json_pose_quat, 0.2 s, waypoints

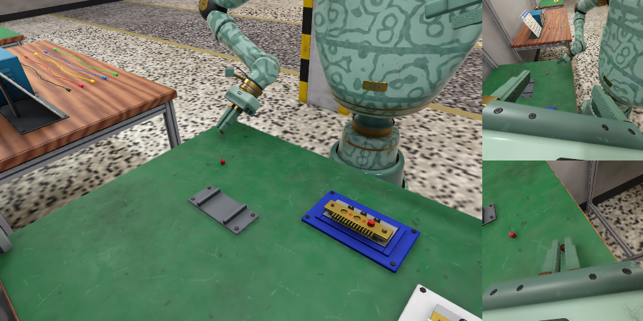R 300 -380 40, 67 -39 -64, -51 -86 -1, 9. L 375 107 374, -22 -89 -40, -89 35 -30, 110. Camera 977 81 489, -70 -42 -58, -48 88 -6
{"right": {"position": [0.300, -0.380, 0.040], "rotation": [0.108, 0.873, -0.239, 0.411], "gripper": 0.009}, "left": {"position": [0.375, 0.107, 0.374], "rotation": [0.371, 0.397, -0.735, 0.406], "gripper": 0.110}}

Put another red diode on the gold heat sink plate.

{"right": {"position": [0.312, -0.358, 0.066], "rotation": [0.101, 0.877, -0.224, 0.413], "gripper": 0.000}, "left": {"position": [0.376, 0.107, 0.374]}}
